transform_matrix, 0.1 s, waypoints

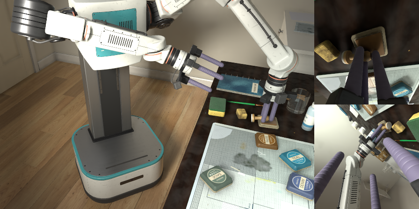R 566 223 198, 56 75 -36, -22 -28 -93, 98. L 664 412 29, 0 0 -100, 66 75 0, 23. Camera 1265 -350 665, -75 36 -56, 43 90 2
right matrix: 0.798 -0.215 0.563 0.566 -0.603 -0.284 0.745 0.223 0.000 -0.934 -0.357 0.198; gripper: 0.098
left matrix: -0.755 0.656 0.004 0.664 0.656 0.755 -0.004 0.412 -0.006 0.000 -1.000 0.029; gripper: 0.023

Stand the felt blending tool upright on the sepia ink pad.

right matrix: 0.800 -0.215 0.560 0.567 -0.600 -0.292 0.745 0.223 0.004 -0.932 -0.362 0.198
left matrix: -0.737 0.671 0.078 0.665 0.675 0.736 0.046 0.414 -0.026 0.086 -0.996 0.073; gripper: 0.013
